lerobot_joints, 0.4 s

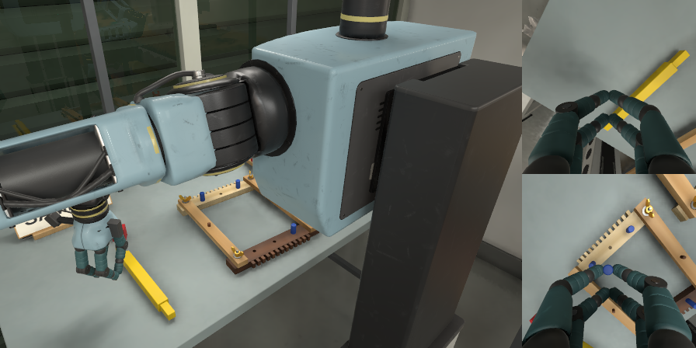R joints 64 16 -77 81 -121 93 20, 501 -42 131, 8 -7 -99, -74 -67 -1, 9, tips 18 -14 130, 19 12 131, -19 7 130, -19 -6 130. L joints 72 85 -101 127 -109 68 -5, 335 325 107, 0 -1 -100, 64 -77 1, 0, tips 19 6 131, 19 -7 131, -19 -7 130, -19 6 130. Torso joints 801. Base. Camera -270 458 641, 65 -56 -50, -65 -76 1
{"right_j1.pos": 64.1, "right_j2.pos": 16.0, "right_j3.pos": -77.0, "right_j4.pos": 81.3, "right_j5.pos": -121.3, "right_j6.pos": 92.6, "right_j7.pos": 19.8, "right_grip.pos": 8, "right_thumb_x.pos": 18.4, "right_thumb_y.pos": -13.9, "right_thumb_z.pos": 130.4, "right_index_x.pos": 18.6, "right_index_y.pos": 11.8, "right_index_z.pos": 130.8, "right_middle_x.pos": -18.6, "right_middle_y.pos": 6.6, "right_middle_z.pos": 130.1, "right_ring_x.pos": -18.6, "right_ring_y.pos": -5.6, "right_ring_z.pos": 130.4, "left_j1.pos": 72.3, "left_j2.pos": 85.0, "left_j3.pos": -100.9, "left_j4.pos": 127.1, "left_j5.pos": -109.4, "left_j6.pos": 68.2, "left_j7.pos": -4.6, "left_grip.pos": 0, "left_thumb_x.pos": 19.0, "left_thumb_y.pos": 6.3, "left_thumb_z.pos": 130.6, "left_index_x.pos": 18.6, "left_index_y.pos": -6.8, "left_index_z.pos": 130.6, "left_middle_x.pos": -18.6, "left_middle_y.pos": -6.7, "left_middle_z.pos": 130.4, "left_ring_x.pos": -18.6, "left_ring_y.pos": 6.4, "left_ring_z.pos": 130.4, "t1.pos": 800.6, "forward.pos": 0.0, "left.pos": 0.0, "turn_left.pos": 0.0}

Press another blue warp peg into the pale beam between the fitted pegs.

{"right_j1.pos": 65.2, "right_j2.pos": 16.3, "right_j3.pos": -89.4, "right_j4.pos": 87.5, "right_j5.pos": -137.1, "right_j6.pos": 90.8, "right_j7.pos": 19.5, "right_grip.pos": 0, "right_thumb_x.pos": 18.4, "right_thumb_y.pos": -9.6, "right_thumb_z.pos": 129.0, "right_index_x.pos": 18.6, "right_index_y.pos": 3.4, "right_index_z.pos": 127.5, "right_middle_x.pos": -18.6, "right_middle_y.pos": 0.4, "right_middle_z.pos": 127.3, "right_ring_x.pos": -18.6, "right_ring_y.pos": 1.2, "right_ring_z.pos": 127.6, "left_j1.pos": 72.3, "left_j2.pos": 85.0, "left_j3.pos": -100.8, "left_j4.pos": 127.0, "left_j5.pos": -109.4, "left_j6.pos": 68.2, "left_j7.pos": -4.6, "left_grip.pos": 0, "left_thumb_x.pos": 19.0, "left_thumb_y.pos": 4.2, "left_thumb_z.pos": 129.4, "left_index_x.pos": 18.6, "left_index_y.pos": -3.2, "left_index_z.pos": 129.2, "left_middle_x.pos": -18.6, "left_middle_y.pos": -3.6, "left_middle_z.pos": 128.9, "left_ring_x.pos": -18.6, "left_ring_y.pos": 3.3, "left_ring_z.pos": 129.0, "t1.pos": 800.6, "forward.pos": 0.0, "left.pos": 0.1, "turn_left.pos": 0.0}
